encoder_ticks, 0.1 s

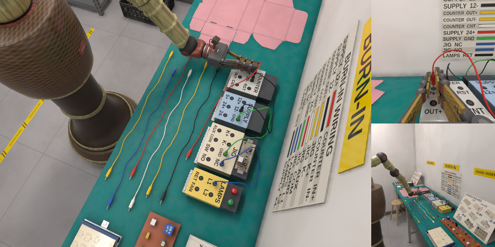R joints -9 66 65 20 -152 63 -14, 876 16 92, 96 -27 -2, -27 -96 2, 10. Torso joints 400. Base. Camera 711 -587 895, -8 38 -92, 99 11 -5
1948,2796,2793,2274,317,2763,1887,10,400,0,0,2048

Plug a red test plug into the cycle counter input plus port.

1947,2805,2785,2275,318,2761,1883,0,400,0,0,2048
